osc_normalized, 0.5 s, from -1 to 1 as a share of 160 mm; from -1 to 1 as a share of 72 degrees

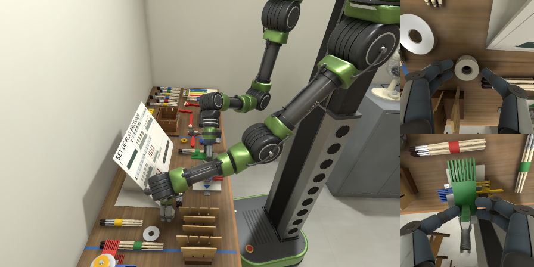R 428 37 158, 0 0 -100, -21 -98 0, 25, tips 0 -21 128, 12 21 130, -12 21 130. L 618 192 30, 0 0 -100, -28 -96 0, 53, tips 0 35 145, 12 -34 146, -12 -35 146. Base. Camera 641 749 808, -19 -79 -59, -98 21 4

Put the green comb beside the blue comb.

[0.001, 0.000, 0.317, 0.000, 0.000, 0.000, 0.84, 0.000, 0.000, 0.000, 0.000, 0.000, 0.000, 0.000, 0.000, 0.000, 0.000, 0.000, 0.000, 0.000, 0.000, 0.000, 0.16, 0.000, 0.000, 0.000, 0.000, 0.000, 0.000, 0.000, 0.000, 0.000, 0.000, 0.000, 0.000]
